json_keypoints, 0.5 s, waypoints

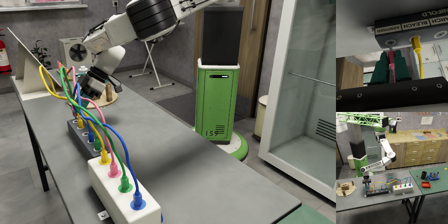R 435 -528 909, 38 -51 -77, 79 61 -1, 15. Base. Camera 1255 -166 1300, -90 -6 -43, -6 100 0
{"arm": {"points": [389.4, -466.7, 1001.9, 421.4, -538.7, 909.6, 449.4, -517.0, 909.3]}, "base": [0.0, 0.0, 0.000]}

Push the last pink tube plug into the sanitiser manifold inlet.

{"arm": {"points": [389.1, -466.0, 1001.5, 427.4, -533.6, 909.5, 443.6, -521.1, 909.3]}, "base": [0.1, 0.0, 0.000]}
